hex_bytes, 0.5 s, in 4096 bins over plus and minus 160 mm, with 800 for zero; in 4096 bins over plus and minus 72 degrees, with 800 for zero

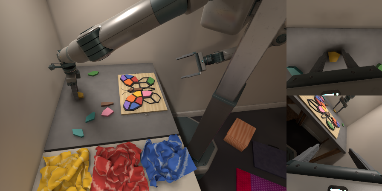R 299 634 959, -91 41 3, -27 -66 71, 128. L -378 682 704, -5 100 -1, -32 0 95, 64. Base. Camera 691, 3 69 72, 100 -5 0

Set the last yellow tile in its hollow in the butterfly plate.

8008008008008008000007FD8028018017FD800A6B800800800
